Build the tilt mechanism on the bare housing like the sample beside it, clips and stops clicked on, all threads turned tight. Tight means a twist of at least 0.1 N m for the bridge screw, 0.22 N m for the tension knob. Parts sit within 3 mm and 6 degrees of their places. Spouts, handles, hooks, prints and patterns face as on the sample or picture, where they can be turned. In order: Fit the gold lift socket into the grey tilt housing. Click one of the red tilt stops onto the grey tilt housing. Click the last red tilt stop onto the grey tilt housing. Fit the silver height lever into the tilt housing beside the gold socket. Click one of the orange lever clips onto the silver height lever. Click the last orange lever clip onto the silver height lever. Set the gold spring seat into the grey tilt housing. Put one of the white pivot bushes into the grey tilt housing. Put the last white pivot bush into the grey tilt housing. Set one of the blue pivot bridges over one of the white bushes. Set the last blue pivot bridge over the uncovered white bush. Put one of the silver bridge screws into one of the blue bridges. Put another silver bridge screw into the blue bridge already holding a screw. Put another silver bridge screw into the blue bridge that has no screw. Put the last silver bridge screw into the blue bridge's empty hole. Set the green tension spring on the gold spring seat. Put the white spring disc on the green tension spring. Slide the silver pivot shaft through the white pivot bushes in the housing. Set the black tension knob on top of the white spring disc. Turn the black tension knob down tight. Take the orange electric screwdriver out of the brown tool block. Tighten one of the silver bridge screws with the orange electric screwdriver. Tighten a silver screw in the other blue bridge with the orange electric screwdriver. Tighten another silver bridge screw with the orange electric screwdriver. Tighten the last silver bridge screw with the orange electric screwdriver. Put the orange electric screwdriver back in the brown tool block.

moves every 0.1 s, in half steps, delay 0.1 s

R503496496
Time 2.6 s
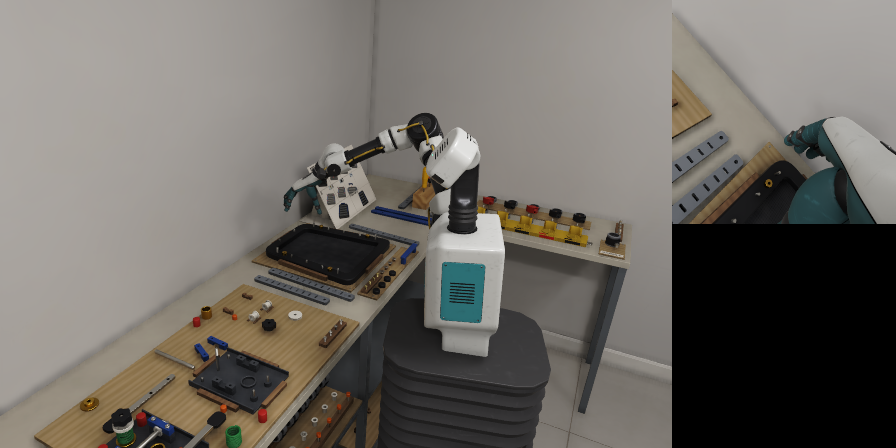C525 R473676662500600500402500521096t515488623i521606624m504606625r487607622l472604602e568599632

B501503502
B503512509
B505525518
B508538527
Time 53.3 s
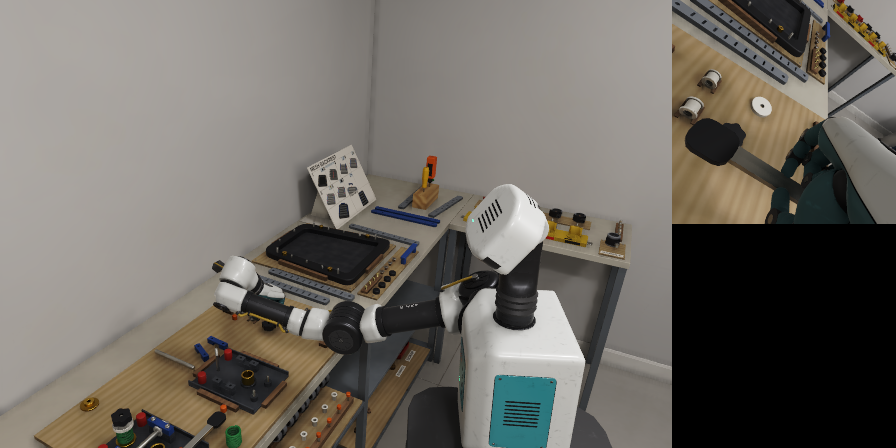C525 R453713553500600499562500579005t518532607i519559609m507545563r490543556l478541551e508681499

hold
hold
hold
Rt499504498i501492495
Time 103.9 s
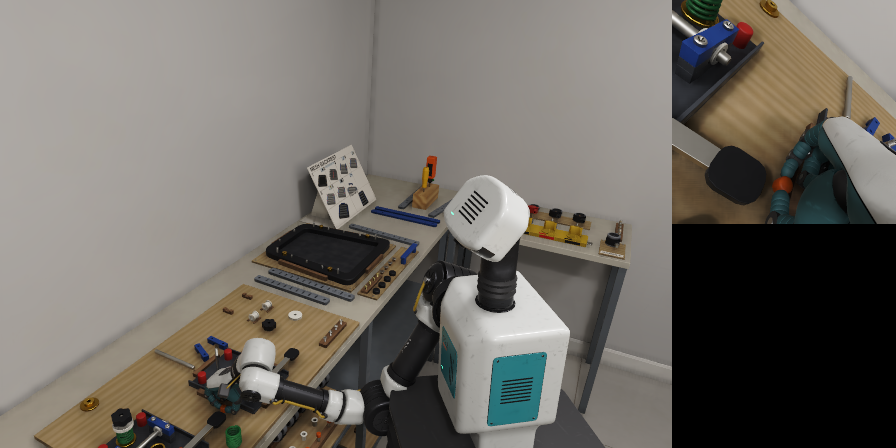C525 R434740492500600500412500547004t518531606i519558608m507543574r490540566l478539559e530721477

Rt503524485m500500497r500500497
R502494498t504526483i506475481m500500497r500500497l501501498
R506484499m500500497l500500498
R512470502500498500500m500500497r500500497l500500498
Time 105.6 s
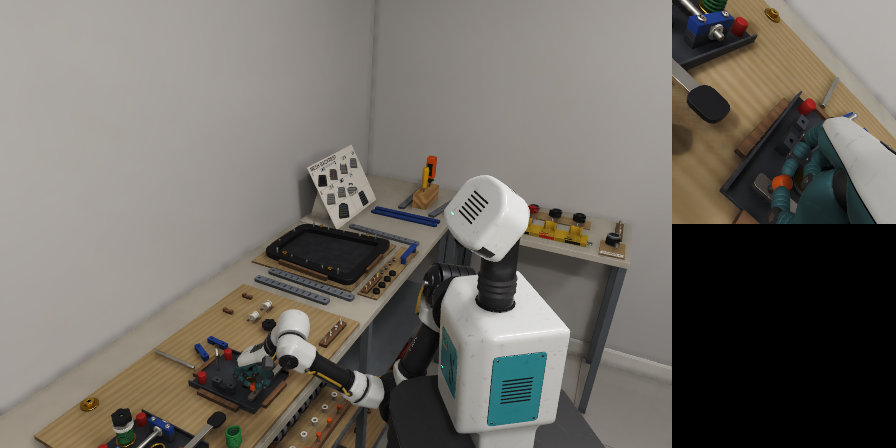C525 R452730500500600500405500531003t518534607i518559609m507545563r490542556l478542551e540725489

R504506501
R504508501
R502508498
R500506498
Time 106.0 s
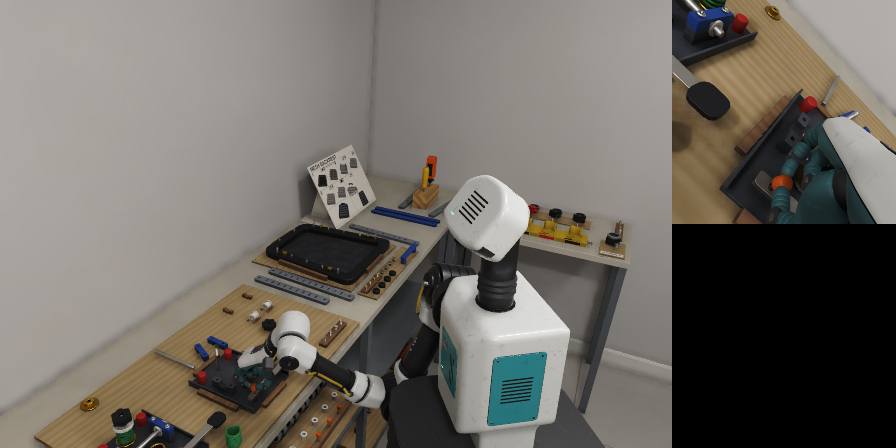C525 R452731501500600500405500531003t518534607i518559609m507545563r490542556l478542551e541726490

R500506498
R502506498
R502504498
hold
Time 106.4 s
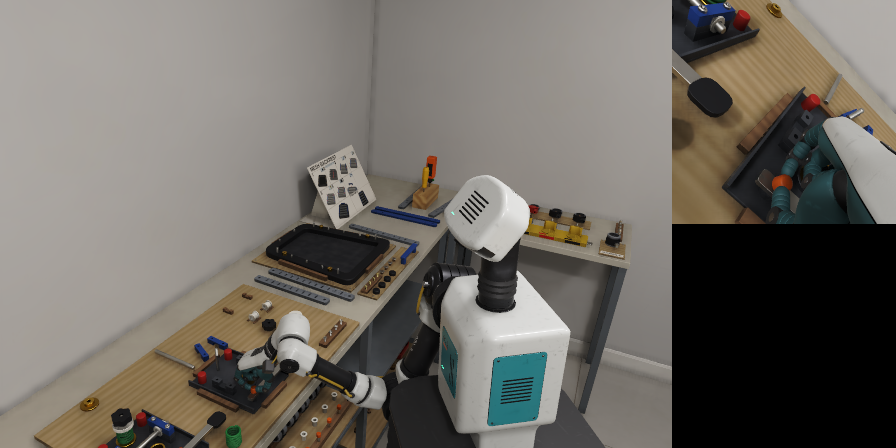C525 R452733501500600500405500531003t518534607i518559609m507545563r490542556l478542551e542726490

hold
R500506498
R502516498
R502524498
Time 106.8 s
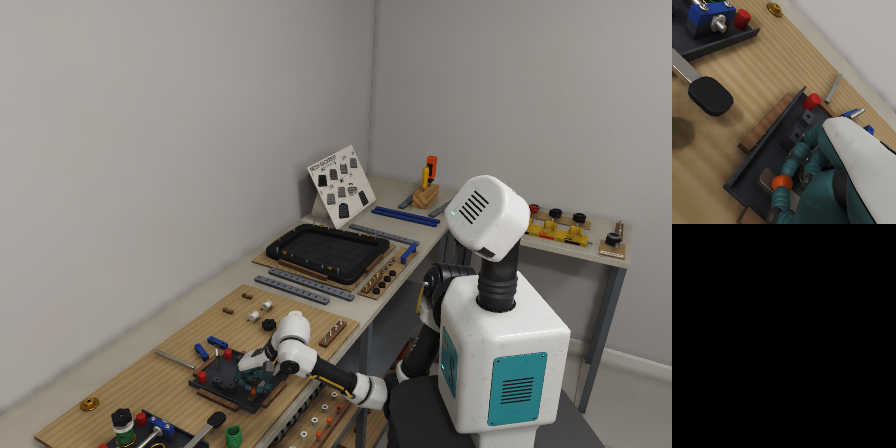C525 R452733501500600500405500531003t518534606i518559609m507545563r490542556l478542551e543726490

R502534498
R502540498498498498500
R500546500
R500544500
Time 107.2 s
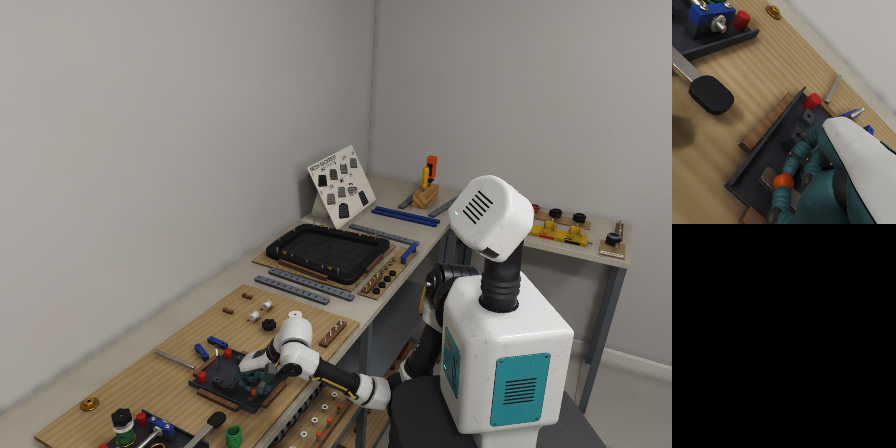C525 R452734501497600500405497530003t518534606i519560606m507545563r490542556l478542551e544726491

R500540498i506474484r500501500
R500530498
R500516498
R500504500
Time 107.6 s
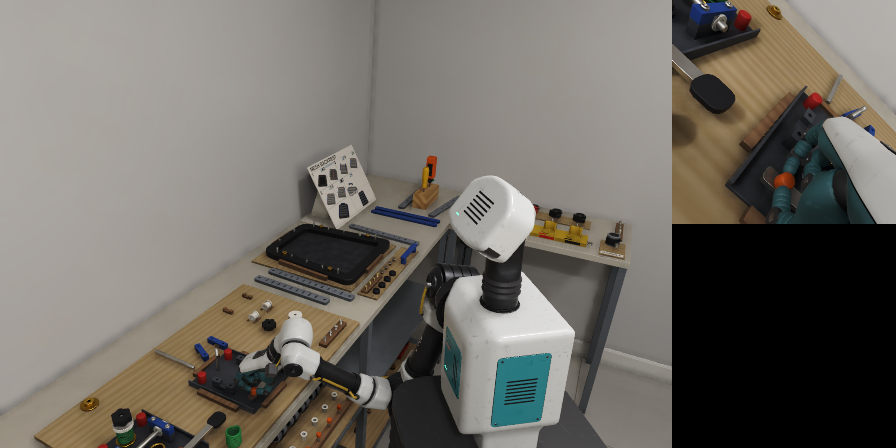C525 R452735501498600500405498530003t518534605i518560606m507545563r490543556l478542551e544726491

R500496498
R500494498
hold
Rt503525482i506475482
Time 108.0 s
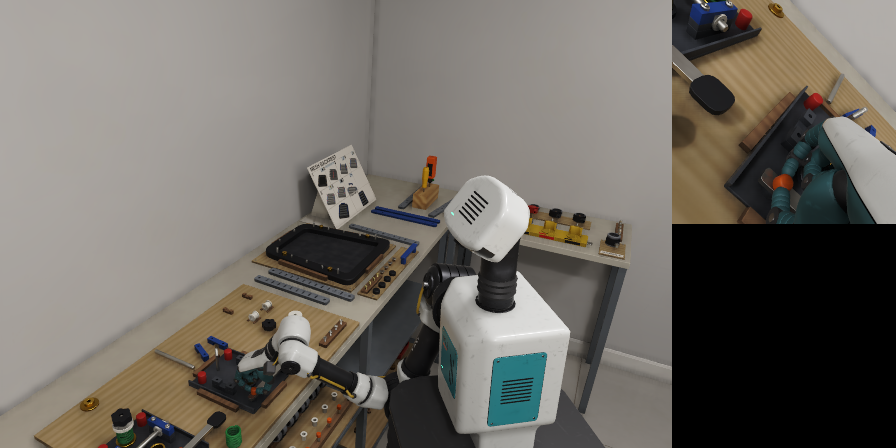C525 R452734501500600500405500530003t518533607i518558608m507545563r490543556l478542551e543726491

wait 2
Rt502514492i503486492
Rt501500500i500499500
Rt500498500i500502500
Rt500496500i500504500
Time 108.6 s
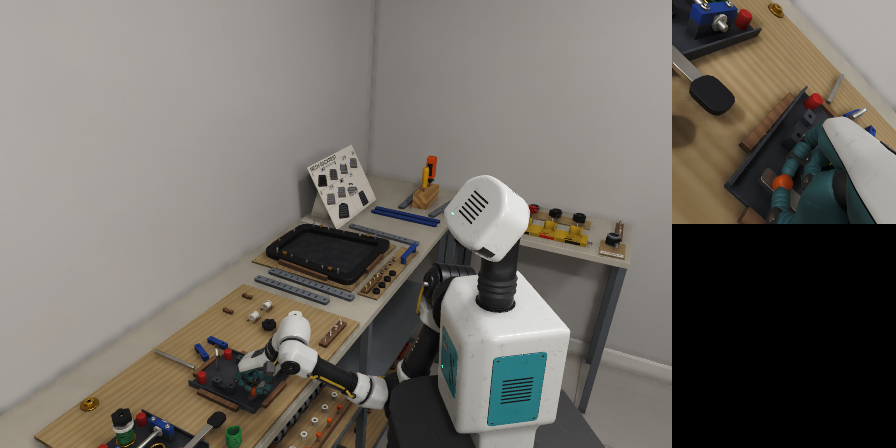C525 R452734501499600500405500530003t518533607i518558608m507545563r490543556l478542551e543726491

Rt499491499i499511499m500499503r500499502l500499501
Rt498487499i498513499m500500506r500500504l501497503
Rt499493500i499509500m500498507r500499504l500498504
R502496498i499503500m500500506r500497504l501499506
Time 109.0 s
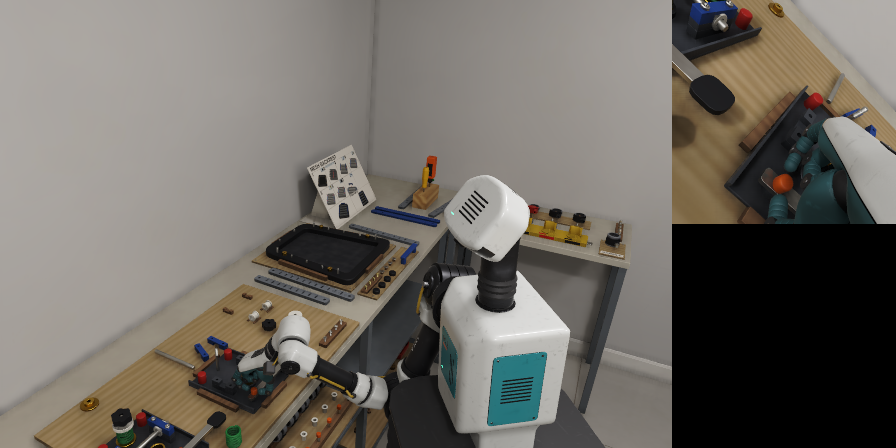C525 R452734501500600500405500530018t517524607i517569607m507544566r490542558l478541552e543726491

R500490498t500501500m500500505r500497504l501499505
R500480498r500499504
R486462499t500501499m500500502r500501503l500500502
R465446501r500500502
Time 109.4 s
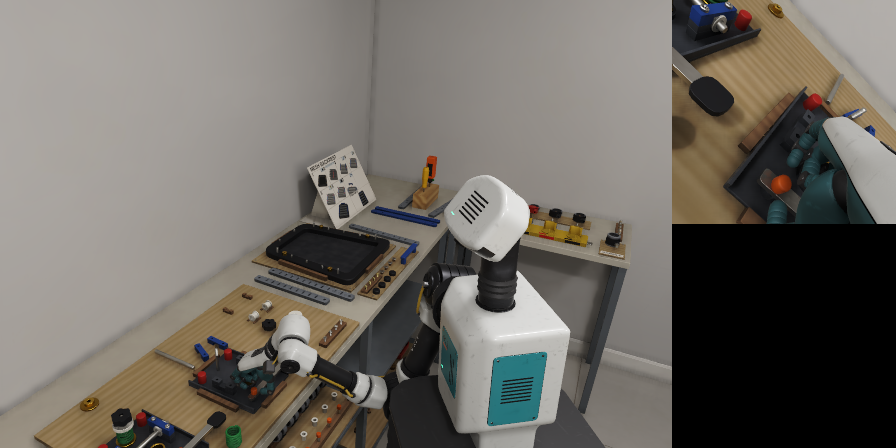C525 R452733501500600500405500530021t517522607i517572607m507544573r490540563l479539558e542726491

R436446504m500500501r500500502l500500501
R409464505
R393484508
R385496506500502500500
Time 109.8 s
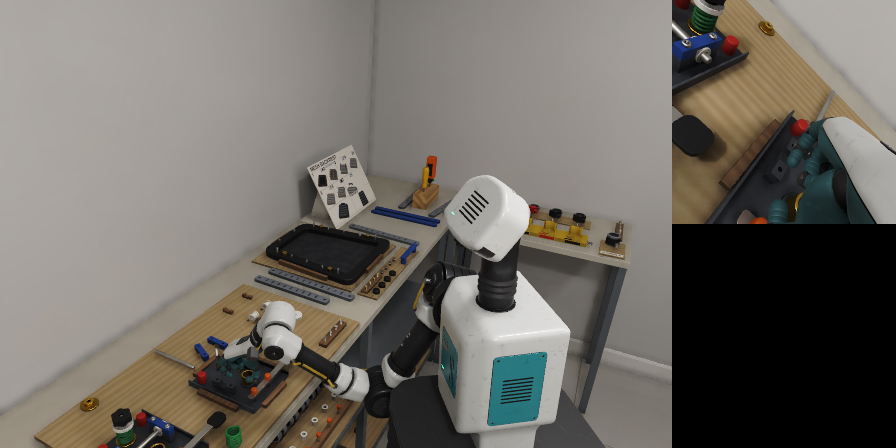C525 R441724502500600499405500530020t517522606i517572607m507543574r490540566l478539560e529721491

R383502506
R385504506
R386504509
R386506509
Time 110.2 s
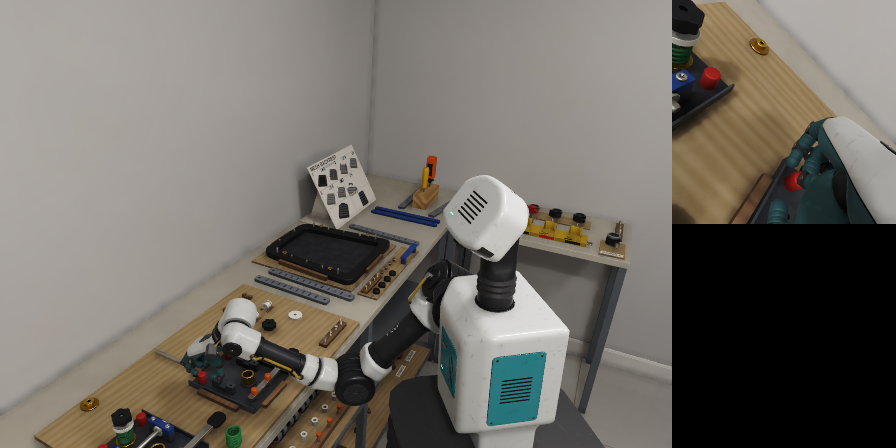C525 R418725503501600499405501531020t517522606i517572607m507543574r490540566l478539560e512711491

R393508506
R406514504
R424518504
R455522502
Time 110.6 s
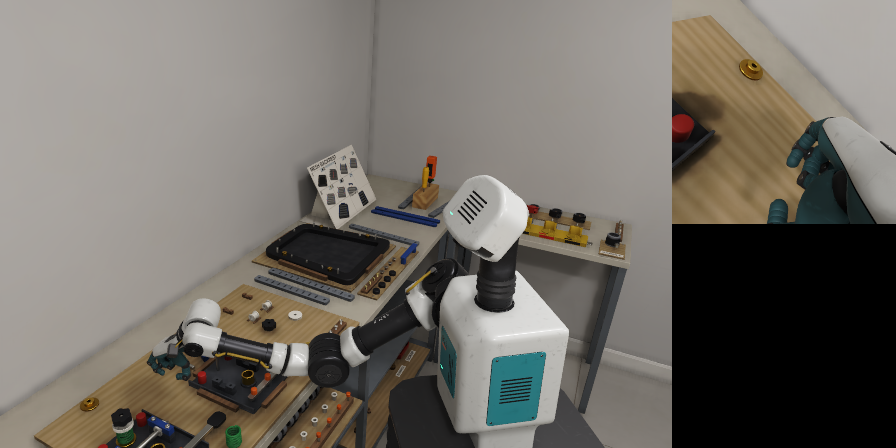C525 R397727505501600499405501531020t517522606i517572607m507543574r490540566l478539560e497695489

R478518500
R494512499
hold
hold
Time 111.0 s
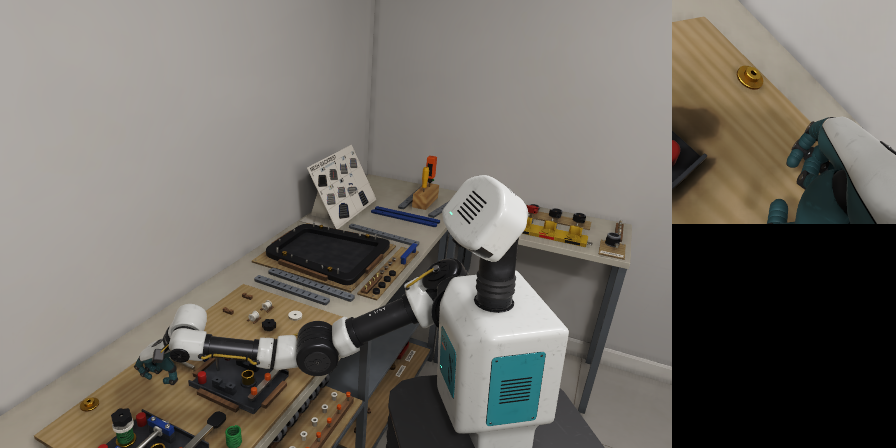C525 R390731505500600499405501531020t517522606i517572607m507543574r490540566l478539560e493688488

hold
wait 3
R504494499
hold
hold
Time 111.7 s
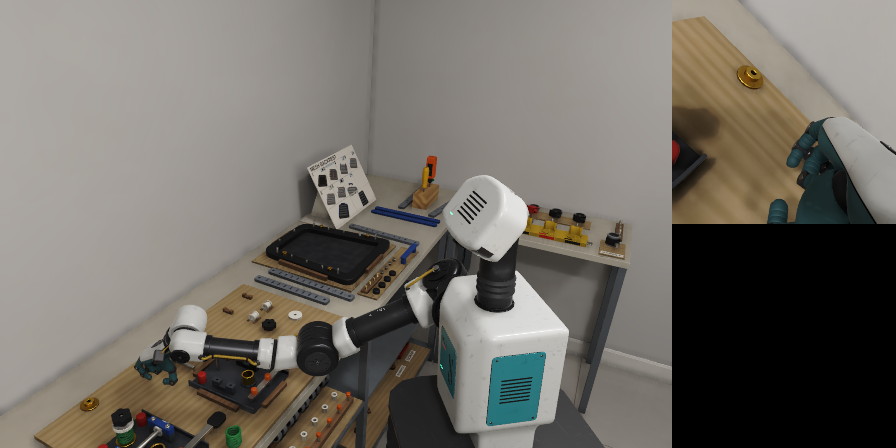C525 R390731505500600499405500531020t517522606i517572607m507543574r490540566l478539560e493688488

hold
B501500500
B507501500
B515502500
B524504500
